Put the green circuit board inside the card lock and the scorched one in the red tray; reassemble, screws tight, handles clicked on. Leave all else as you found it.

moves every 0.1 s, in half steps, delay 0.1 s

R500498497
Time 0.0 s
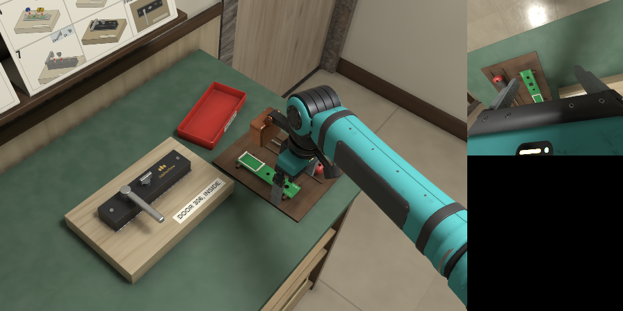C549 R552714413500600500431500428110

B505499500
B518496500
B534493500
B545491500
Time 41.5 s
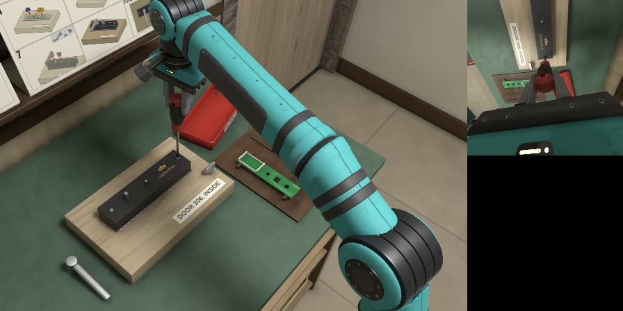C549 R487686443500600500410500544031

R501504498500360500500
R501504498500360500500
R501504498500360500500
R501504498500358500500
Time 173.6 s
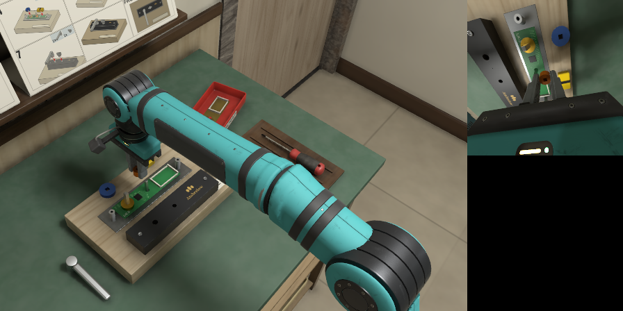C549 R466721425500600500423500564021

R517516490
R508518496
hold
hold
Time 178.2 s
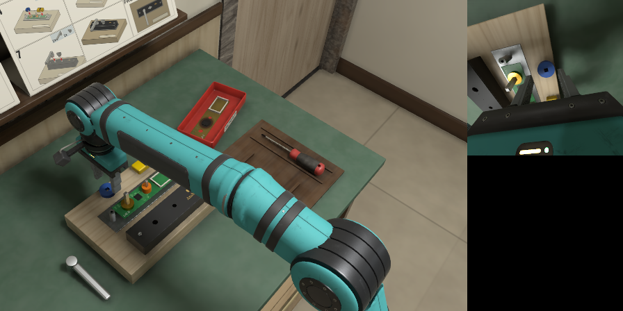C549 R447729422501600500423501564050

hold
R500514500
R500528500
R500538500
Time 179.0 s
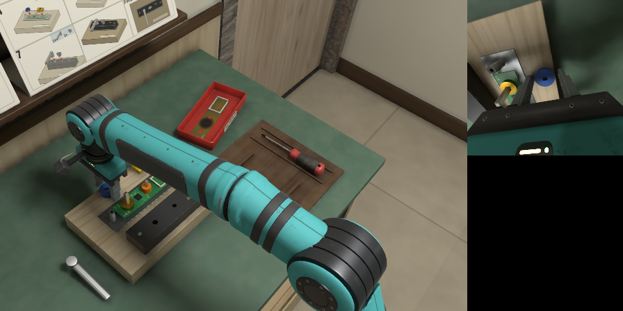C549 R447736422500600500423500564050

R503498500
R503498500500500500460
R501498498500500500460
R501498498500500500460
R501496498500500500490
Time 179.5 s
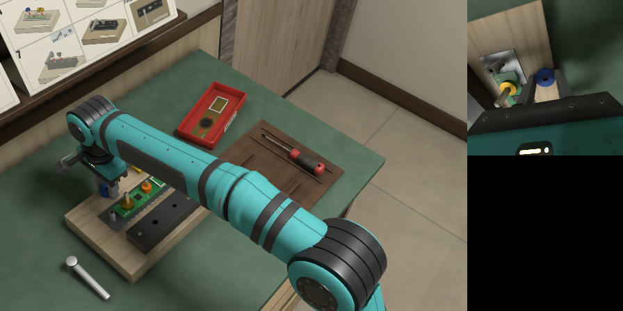C549 R447737422500600500423500564037

R503496500500500500490
R503496500500500500490
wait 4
R503480500
R506460495
R519430484
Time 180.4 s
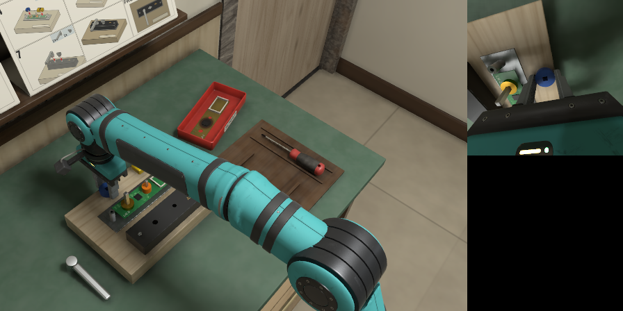C549 R447735422501600500423501564037

R534412473
R551404460
R558414453
R557444455
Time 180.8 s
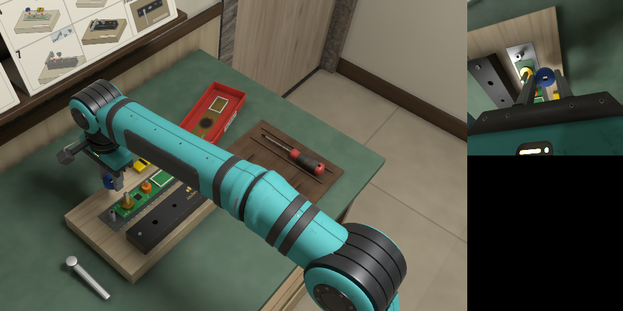C549 R452721418500600500423500564037

R547476462
R531508478
R517526487
R509526494
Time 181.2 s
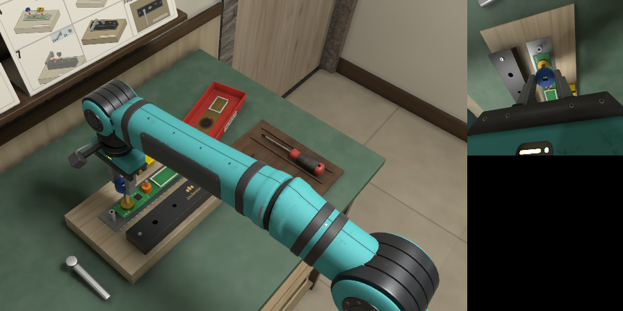C549 R460718412500600500423500564037

hold
hold
hold
hold
R501498498
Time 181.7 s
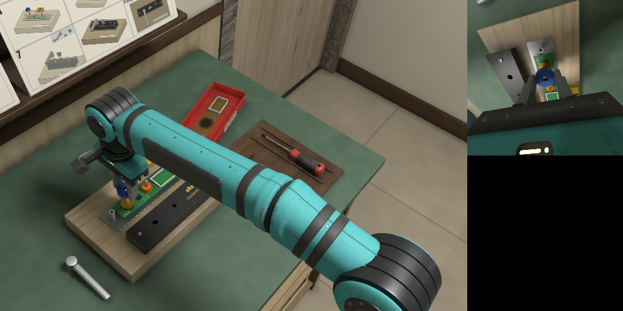C549 R460721411501600500423501564037

R500500497
R500502497
R500506500
R502508501
R503510500
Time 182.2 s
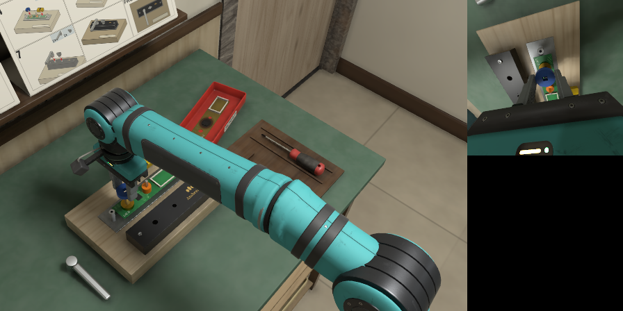C549 R460722411501600500423501564037

R501508498
hold
hold
hold
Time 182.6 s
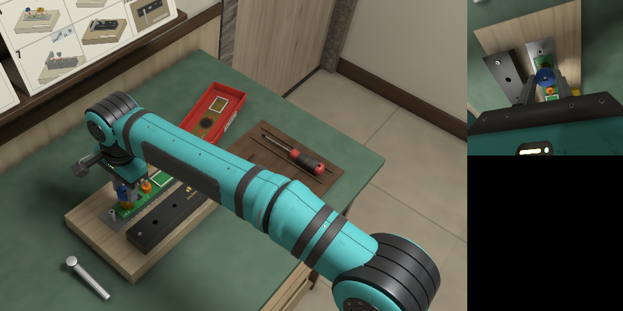C549 R460723411501600500423501564037

R503510500
R503522500
R501534498
R501536498
R501530498
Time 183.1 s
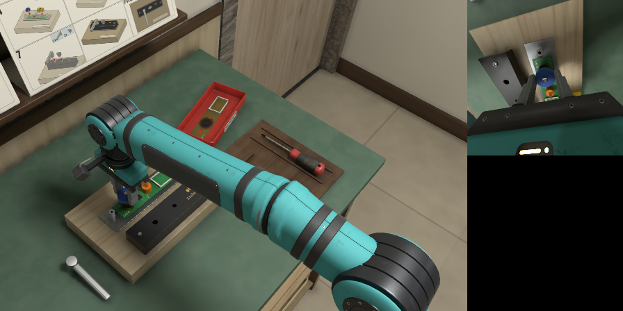C549 R460726411501600500423501564037

R501522498500500503500
hold
hold
R501498498500500500500
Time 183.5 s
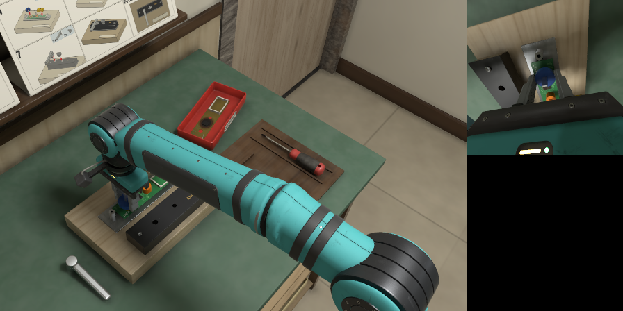C549 R460731411500600500423500564037

hold
hold
R501498498500500500513
hold
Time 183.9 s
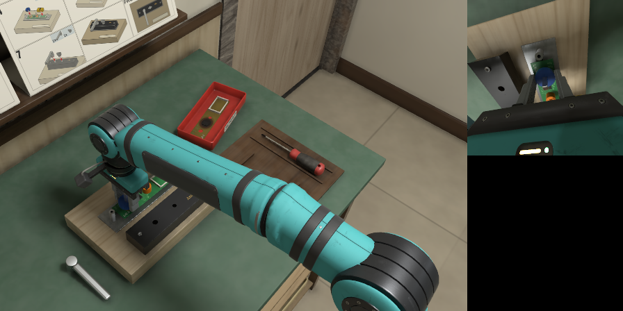C549 R460731411500600500423500564038

hold
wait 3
R502480501
R502464504
R505446513
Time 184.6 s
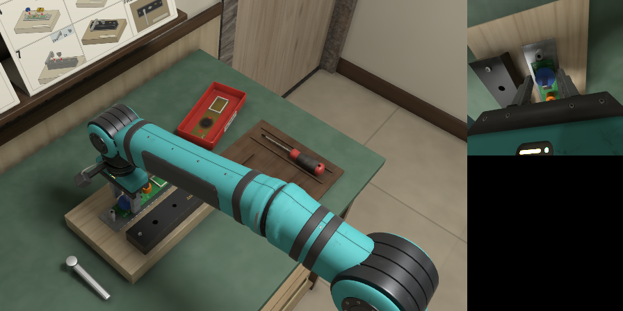C549 R460730411500600500423500564050

R508444530500500500494
R511458557
R515480582
R517500603
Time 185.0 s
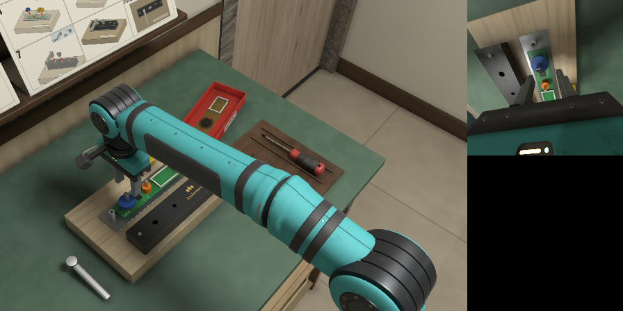C549 R461722417500600500423500564044

R518508612
R519512607500498500500
R517514593
R514520567
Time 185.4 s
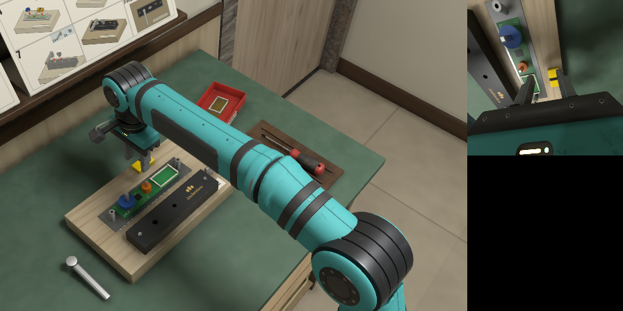C549 R464724436500600499423501563044

R508524540
hold
R501508506
hold
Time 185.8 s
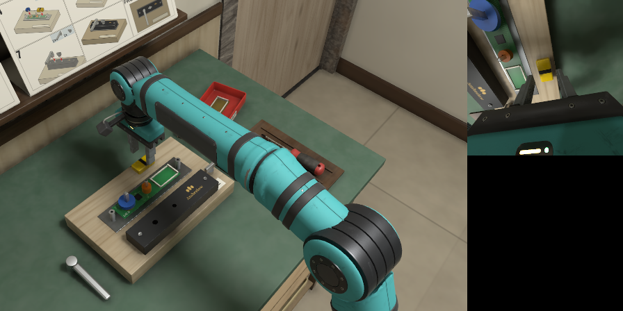C549 R465728443500600499422500563044

hold
R501514498
R501530498
R501540498
R501536498
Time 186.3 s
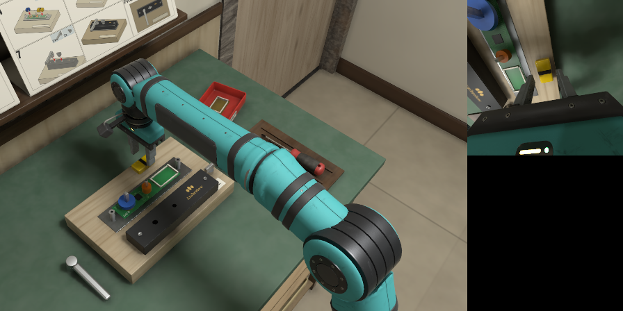C549 R465730443500600500422500563044

R501520498
hold
hold
hold
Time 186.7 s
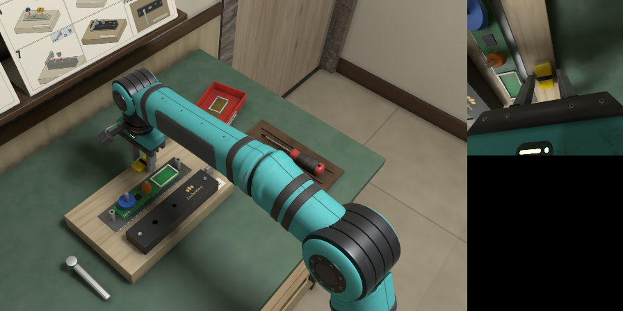C549 R465735443500600500422500563044

R501498498500502500460
R501498498500502500460
R501498498500500500468
hold
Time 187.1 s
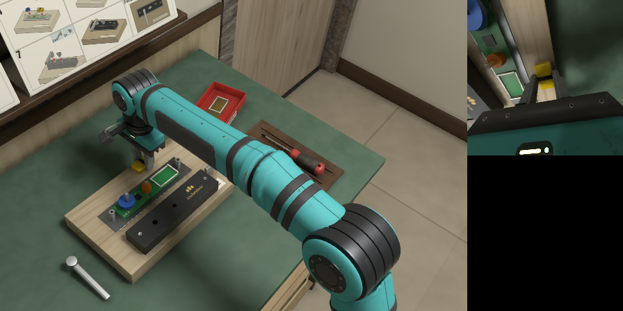C549 R465735443500600500423500564029

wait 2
R502482497
R507466493
R523454482
R541454470
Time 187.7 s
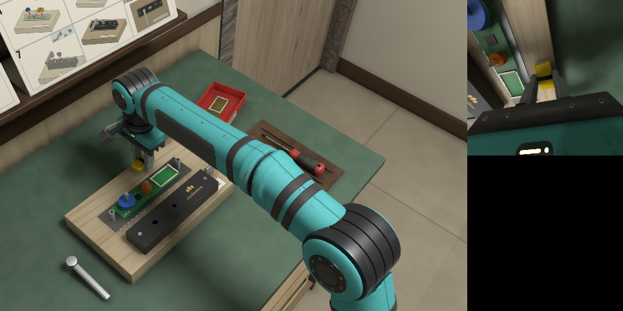C549 R466733443500600500423500563029

R559468459
R567484455
R558500460500502500500
R541508473
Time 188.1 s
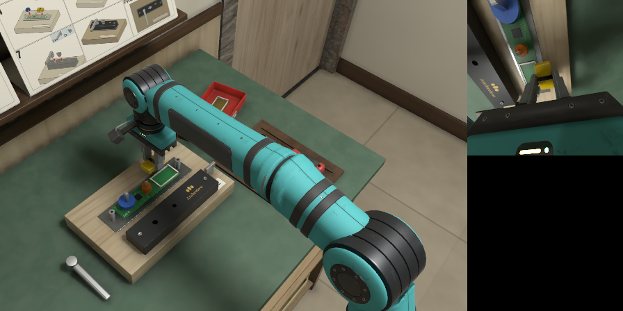C549 R474727437500600500423500563029

R520508485
hold
hold
hold
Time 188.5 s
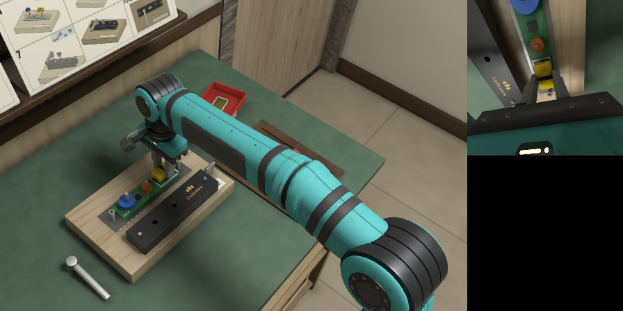C549 R479729434500600500423500564029

R501498498
R501500498
R501504498
R501506498
R501508498
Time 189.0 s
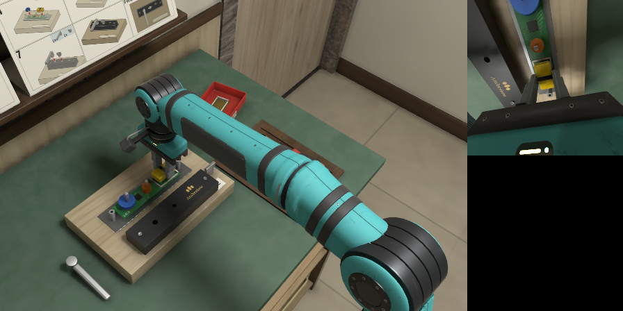C549 R479730434500600500423500564029

R501510498
R501508498
hold
hold
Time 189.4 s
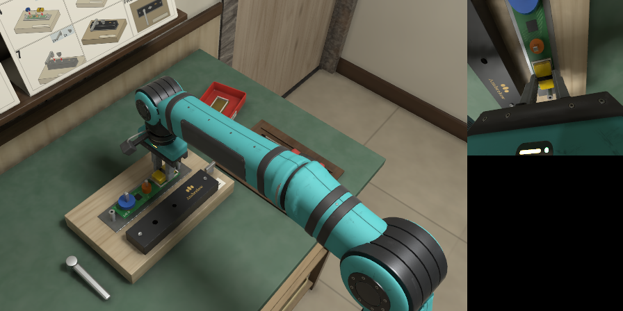C549 R479731434500600500423500564029

R501502498
R501504498
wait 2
R501500498
R501496498
R503494500
R504492498
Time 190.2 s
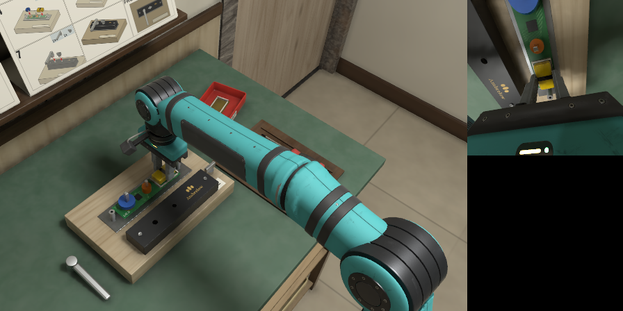C549 R479731434500600500423500564029

R504494498
R502500497
R501506498
R501508498
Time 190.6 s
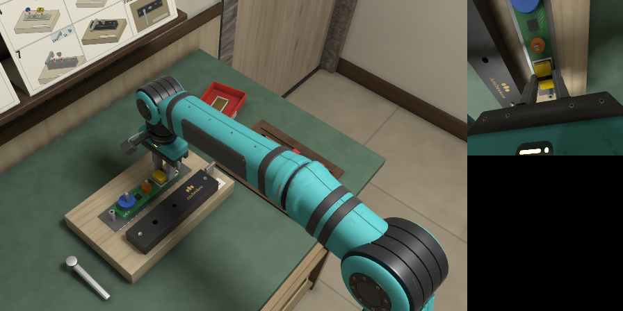C549 R479731433500600500423500564029

hold
R501500498
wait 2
R501498498500500500515
hold
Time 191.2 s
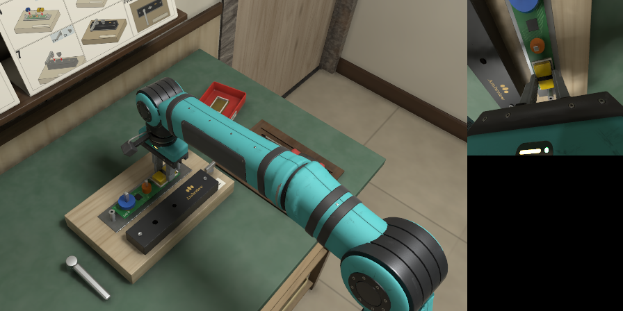C549 R479732433500600500423500564029

hold
hold
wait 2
R502480494
R506462485
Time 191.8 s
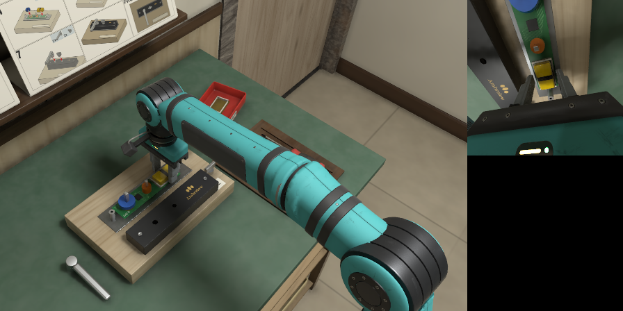C549 R479732433500600499423500564044

R513454458
R524458429502500501526
R534470401
R538480389
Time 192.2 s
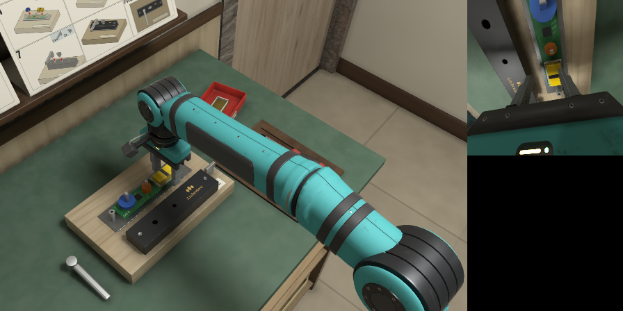C549 R481726426500600500423500564062

R534488401
R526494425
R516496457498502499500
hold
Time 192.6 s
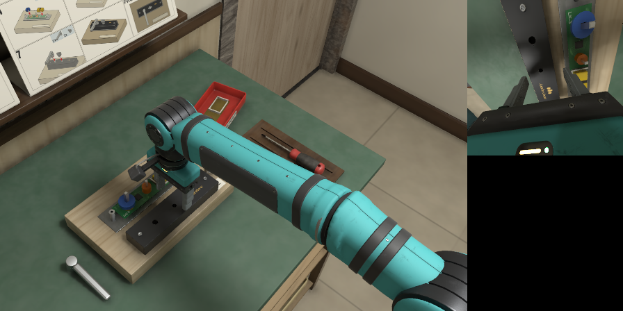C549 R487724410500600501423499564070

hold
R501498498
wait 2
R501510498500498500500
R501522498
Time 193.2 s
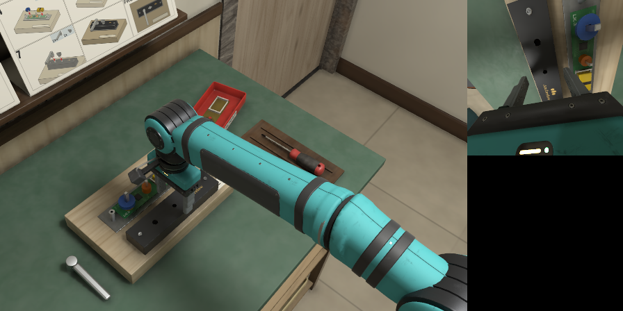C549 R487724409500600500424500565070

R501536498
R501542498
R501538498
R501530498
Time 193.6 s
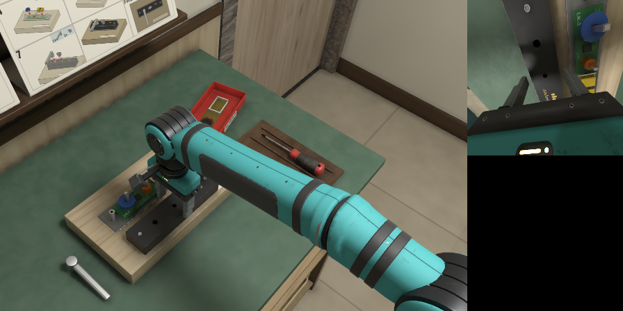C549 R487729409500600500423500564070

R501516498
hold
hold
hold
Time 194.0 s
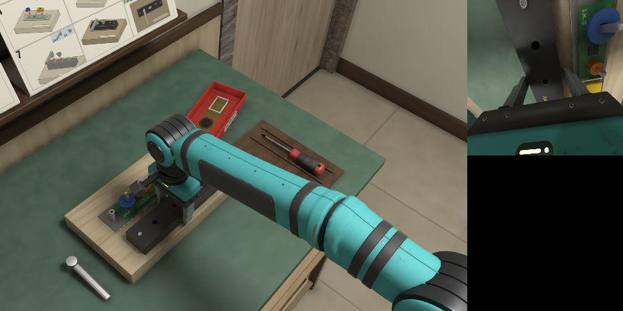C549 R487733409500600500423500564070

R501498498500500500497
hold
R501498498500500500497
R501498498500500500497
hold
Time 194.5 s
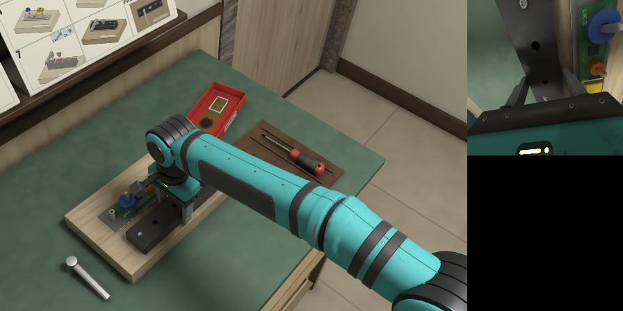C549 R487734409500600500423500564066

R501498498502500501497
hold
R503496500500500500497
hold
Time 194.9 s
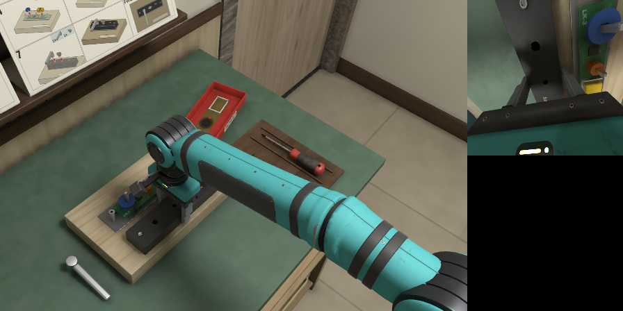C549 R487734408500600500423500564061

R502498501500500500497
hold
hold
R501498498
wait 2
R497482500500500500490
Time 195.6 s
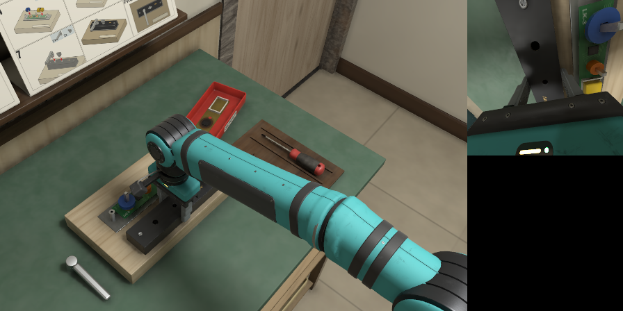C549 R487733409500600500423500564058

R494464505500500500490
R480436515500500500490
R466416527
R453404538
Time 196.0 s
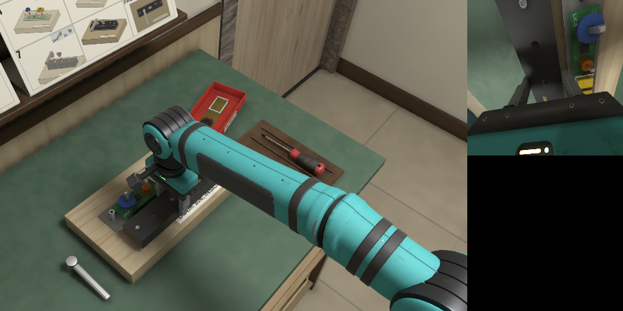C549 R485727410500600500423500564058

R447400543
R447402543
R449410540
R456434535
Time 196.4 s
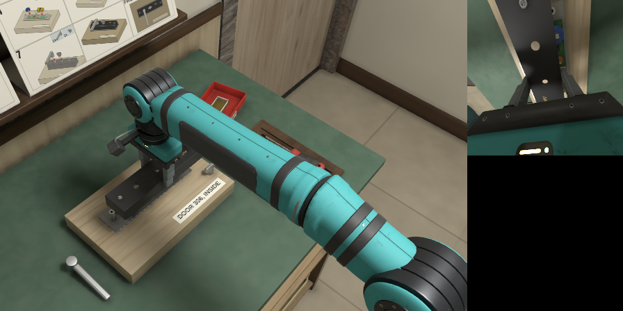C549 R476711418501600500423501564058

R466466527
R477510518
R487548511
R495580504
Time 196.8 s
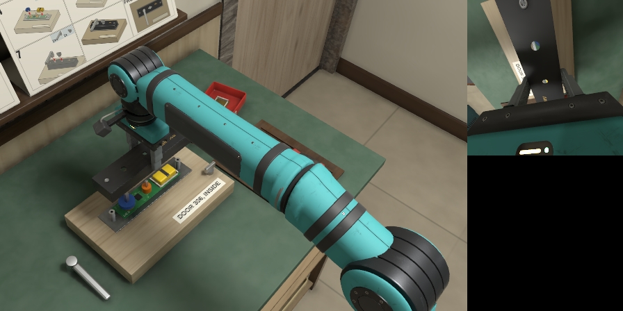C549 R470707423500600500423500564058

R500594500
R501584498
R501564498
R501534498
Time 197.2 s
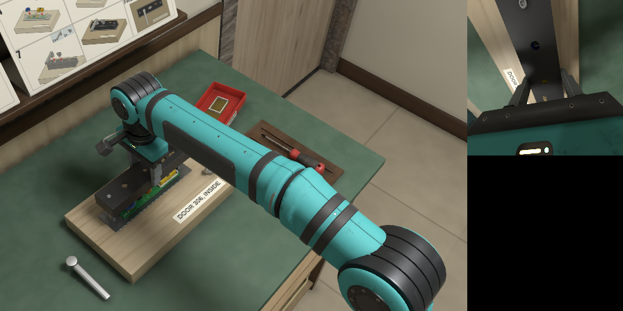C549 R470722423500600500423500564058

hold
hold
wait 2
R504498498
R504500498
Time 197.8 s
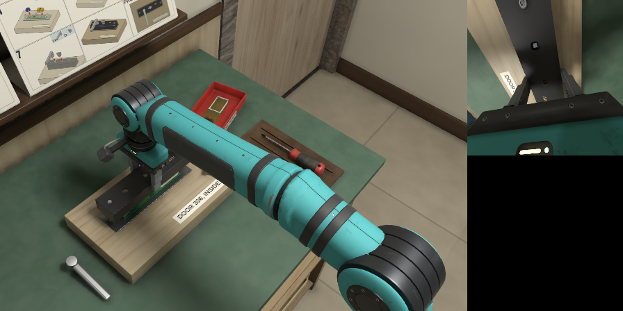C549 R470725423500600500423500564058

R504502498
R501504498
R501508498
R501510498
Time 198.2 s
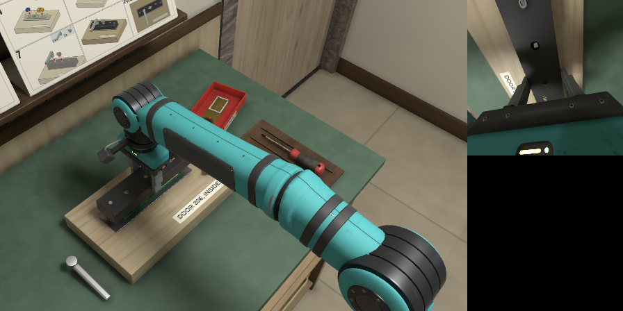C549 R470726423500600500423500564058

R501508498
hold
hold
hold
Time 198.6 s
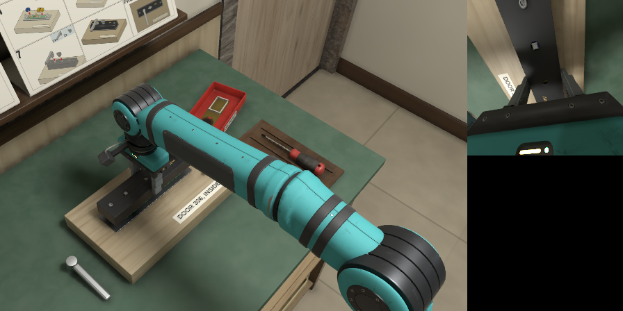C549 R470728423500600500423500564058

hold
R500502500
R500508500
R500512500
R501512498
R501510498
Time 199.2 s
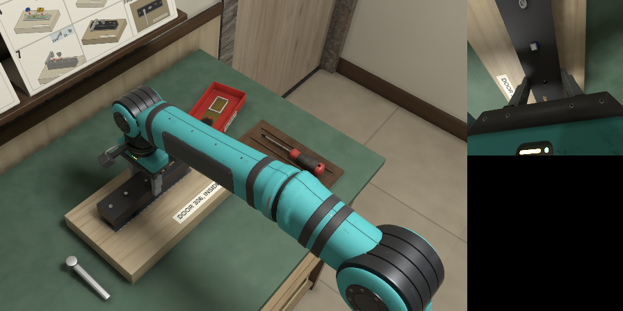C549 R470730423500600500423500564058

R501508498
R501504498
hold
R503494500
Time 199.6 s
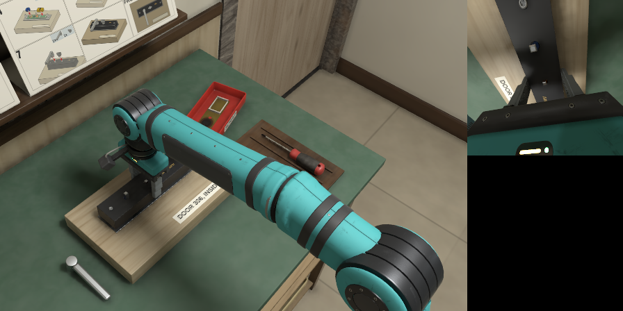C549 R470731423500600500423500564058

R503490500
hold
hold
R501498498
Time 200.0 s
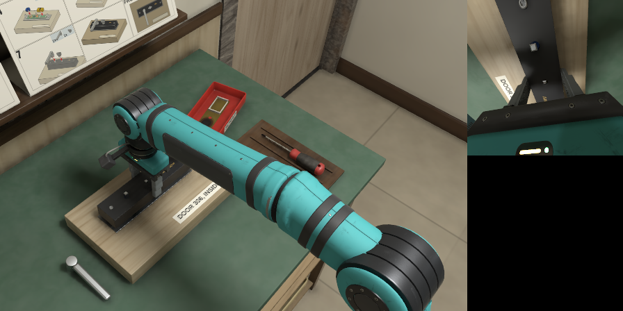C549 R470731423500600500423500564058

R501500498
R501504498
R501506498
R501508498
R501506498
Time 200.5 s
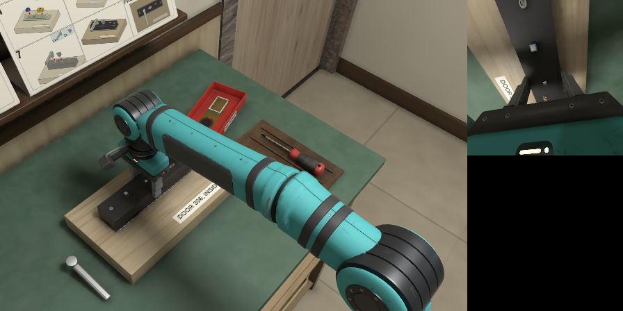C549 R470732423500600500423500564058

R501502498
hold
hold
R501498498500500500512
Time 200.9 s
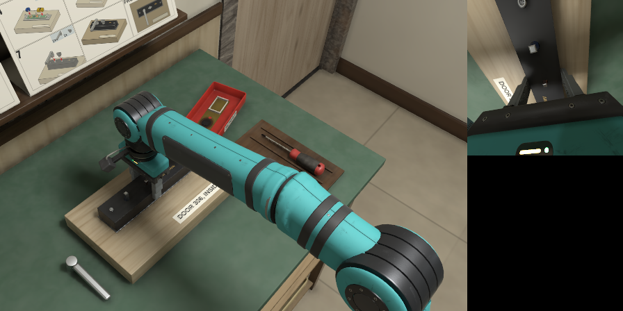C549 R470733423500600500423500564058

hold
hold
hold
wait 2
R503480500
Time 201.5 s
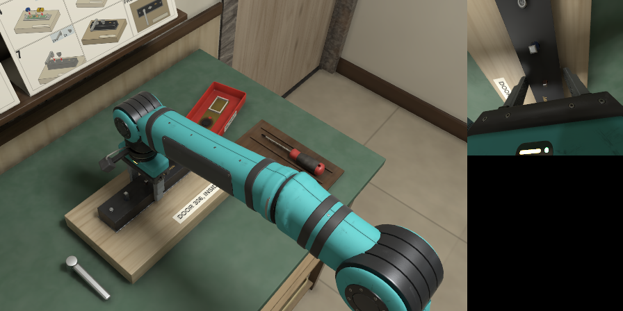C549 R470733423500600500423500564070

R504458501
R517438504503494500500
R535432510504486498478
R568448522508472496500
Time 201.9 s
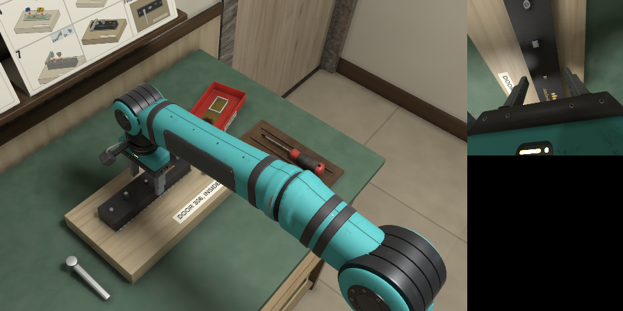C549 R471726423501600500422500563070

R596470532509462494500
R618494538513452492500
R626504541515448493500
R630508542516446494500
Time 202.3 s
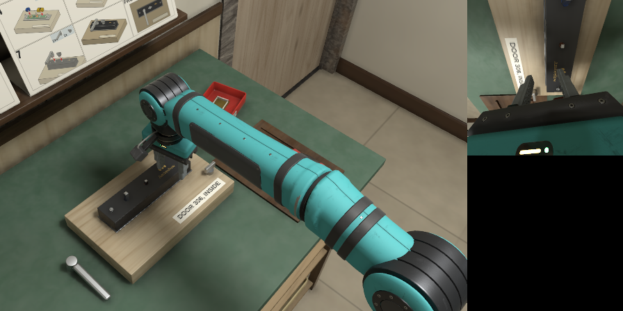C549 R487722429503600507410500543048

R629508543518446496500
R629508543520446497500
R627508542520446497500
R627508542518446498500
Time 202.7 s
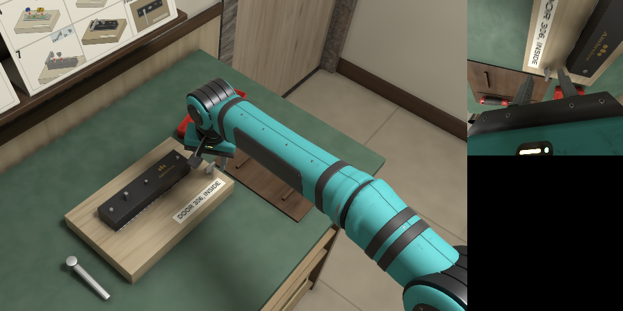C549 R509724436501599517401499512048

R627508542517446500500
R626508541519446501500
R626508541519448504500
R624506540518448506500
